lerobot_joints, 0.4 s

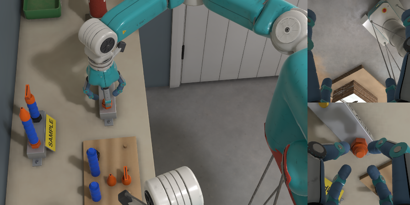R joints 42 73 -43 96 -99 87 119, 449 -439 929, 0 2 -100, 1 100 2, 38, tips 0 -25 123, 25 0 123, 0 26 123, -25 0 123. L joints 97 37 -69 98 -78 95 -9, 415 61 1108, 0 0 -100, 0 -100 0, 126, tips 0 73 123, 73 0 123, 0 -73 123, -73 0 123. Torso joints 487. Base. Camera 517 348 1965, -14 -57 -81, -97 25 0
{"right_j1.pos": 42.4, "right_j2.pos": 72.9, "right_j3.pos": -43.0, "right_j4.pos": 95.7, "right_j5.pos": -98.6, "right_j6.pos": 87.2, "right_j7.pos": 118.9, "right_grip.pos": 30, "right_thumb_x.pos": 0.0, "right_thumb_y.pos": -25.0, "right_thumb_z.pos": 122.8, "right_index_x.pos": 24.9, "right_index_y.pos": 0.0, "right_index_z.pos": 122.7, "right_middle_x.pos": 0.0, "right_middle_y.pos": 26.4, "right_middle_z.pos": 123.1, "right_ring_x.pos": -24.8, "right_ring_y.pos": 0.0, "right_ring_z.pos": 122.9, "left_j1.pos": 96.9, "left_j2.pos": 37.2, "left_j3.pos": -68.9, "left_j4.pos": 97.7, "left_j5.pos": -77.9, "left_j6.pos": 95.0, "left_j7.pos": -8.5, "left_grip.pos": 100, "left_thumb_x.pos": 0.0, "left_thumb_y.pos": 72.7, "left_thumb_z.pos": 123.1, "left_index_x.pos": 72.8, "left_index_y.pos": 0.0, "left_index_z.pos": 123.1, "left_middle_x.pos": 0.0, "left_middle_y.pos": -72.8, "left_middle_z.pos": 123.1, "left_ring_x.pos": -72.8, "left_ring_y.pos": 0.0, "left_ring_z.pos": 123.1, "t1.pos": 487.0, "forward.pos": 0.0, "left.pos": 0.0, "turn_left.pos": 0.0}

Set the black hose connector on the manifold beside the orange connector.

{"right_j1.pos": 46.3, "right_j2.pos": 72.9, "right_j3.pos": -42.6, "right_j4.pos": 95.6, "right_j5.pos": -94.1, "right_j6.pos": 89.1, "right_j7.pos": 74.7, "right_grip.pos": 32, "right_thumb_x.pos": 0.0, "right_thumb_y.pos": -26.6, "right_thumb_z.pos": 123.3, "right_index_x.pos": 26.0, "right_index_y.pos": 0.0, "right_index_z.pos": 122.6, "right_middle_x.pos": 0.0, "right_middle_y.pos": 26.8, "right_middle_z.pos": 123.0, "right_ring_x.pos": -26.4, "right_ring_y.pos": 0.0, "right_ring_z.pos": 122.9, "left_j1.pos": 96.8, "left_j2.pos": 37.2, "left_j3.pos": -68.9, "left_j4.pos": 97.6, "left_j5.pos": -77.9, "left_j6.pos": 95.0, "left_j7.pos": -8.6, "left_grip.pos": 100, "left_thumb_x.pos": 0.0, "left_thumb_y.pos": 72.7, "left_thumb_z.pos": 123.1, "left_index_x.pos": 72.8, "left_index_y.pos": 0.0, "left_index_z.pos": 123.1, "left_middle_x.pos": 0.0, "left_middle_y.pos": -72.8, "left_middle_z.pos": 123.1, "left_ring_x.pos": -72.8, "left_ring_y.pos": 0.0, "left_ring_z.pos": 123.1, "t1.pos": 486.9, "forward.pos": -0.1, "left.pos": 0.0, "turn_left.pos": 0.0}
